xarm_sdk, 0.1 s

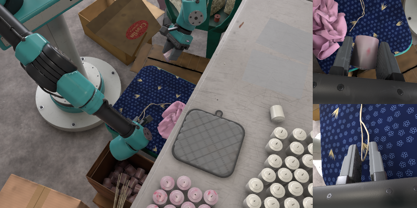R 615 -26 484, -41 70 -58, 90 23 -37, 16. L 574 214 685, -2 -59 -81, -95 27 -18, 38. Camera 1048 -329 1556, -36 34 -87, 72 70 -2
right.set_servo_cartesian([614.8, -25.9, 483.7, -147.9, -46.6, 79.7])
right.set_gripper_position(142)
left.set_servo_cartesian([573.9, 214.3, 685.2, -167.6, -34.3, -112.9])
left.set_gripper_position(343)

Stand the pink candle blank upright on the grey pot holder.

right.set_servo_cartesian([614.8, -26.5, 483.8, -148.1, -46.6, 79.8])
right.set_gripper_position(296)
left.set_servo_cartesian([598.7, 196.6, 715.3, -167.1, -26.1, -123.7])
left.set_gripper_position(298)
